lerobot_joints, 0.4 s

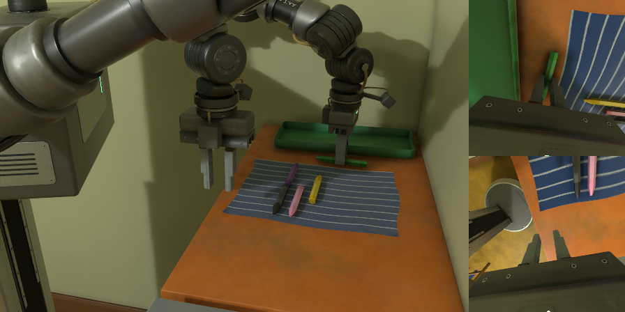R joints 119 23 -101 140 -70 18 138, 357 -153 943, 0 0 -100, 93 -36 0, 26. L joints 107 -4 -128 60 -64 34 131, 633 70 876, 0 0 -100, -44 -90 0, 13. Torso joints 638. Base. Camera 337 -831 1283, 6 92 -40, 100 -8 -2
{"right_j1.pos": 119.0, "right_j2.pos": 23.5, "right_j3.pos": -101.1, "right_j4.pos": 139.9, "right_j5.pos": -69.7, "right_j6.pos": 17.6, "right_j7.pos": 138.2, "right_grip.pos": 23, "left_j1.pos": 107.5, "left_j2.pos": -4.3, "left_j3.pos": -128.0, "left_j4.pos": 59.9, "left_j5.pos": -63.6, "left_j6.pos": 34.3, "left_j7.pos": 130.5, "left_grip.pos": 12, "t1.pos": 638.1, "forward.pos": 0.0, "left.pos": 0.0, "turn_left.pos": 0.0}

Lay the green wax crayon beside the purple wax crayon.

{"right_j1.pos": 119.0, "right_j2.pos": 23.5, "right_j3.pos": -101.1, "right_j4.pos": 140.0, "right_j5.pos": -69.7, "right_j6.pos": 17.6, "right_j7.pos": 138.3, "right_grip.pos": 23, "left_j1.pos": 112.0, "left_j2.pos": -4.1, "left_j3.pos": -127.4, "left_j4.pos": 62.8, "left_j5.pos": -64.5, "left_j6.pos": 36.9, "left_j7.pos": 124.6, "left_grip.pos": 8, "t1.pos": 638.2, "forward.pos": 0.1, "left.pos": 0.0, "turn_left.pos": 0.0}
